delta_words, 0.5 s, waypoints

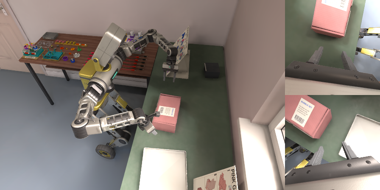R 9 1011 624, 33 93 18, 49 0 -87, 60. L 148 1010 1040, -9 94 -33, -96 0 26, 60. Base. Camera 1942, -4 75 66, 100 5 0

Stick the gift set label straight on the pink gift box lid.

done
